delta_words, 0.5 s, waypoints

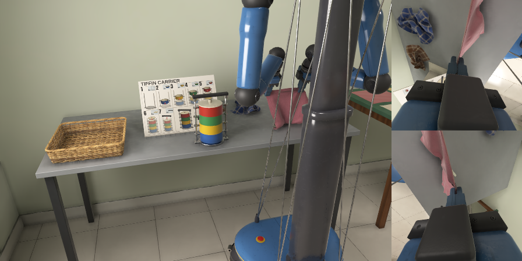R 528 508 1577, -8 93 37, -18 -38 91, 3. L 346 508 1541, -8 93 37, 19 38 -91, 6. Base. Camera 715, -2 42 91, 100 4 0

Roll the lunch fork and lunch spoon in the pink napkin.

R up 21 tipaway 3 open 2 L left 1 up 20 near 1 tipaway 3 tipleft 1 close 1 B500500500
